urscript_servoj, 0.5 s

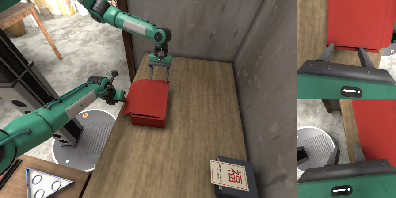R joints 30 30 -87 95 27 -48 -4, 398 -33 27, 19 35 -92, 98 -17 14, 40. L joints 29 13 -39 69 48 -78 -73, 592 78 89, -5 -37 -93, -99 16 -1, 70. Torso joints 904. Base. Camera 596 -500 633, -7 62 -78, 100 7 -3
servoj([0.5278, 0.5240, -1.5118, 1.6640, 0.4771, -0.8372, -0.0763]) # right
rq_move(162) # right
servoj([0.5092, 0.2272, -0.6845, 1.1992, 0.8376, -1.3604, -1.2722]) # left
rq_move(93) # left
set_torso([0.904])
set_base([0.000, 0.000, 0.0000])

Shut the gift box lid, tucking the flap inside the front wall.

servoj([0.3761, 0.4845, -1.3777, 1.7360, 0.2186, -1.0093, 0.2822]) # right
servoj([0.5067, 0.2314, -0.6823, 1.2184, 0.8416, -1.3788, -1.2552]) # left
set_base([0.000, 0.000, -0.0001])
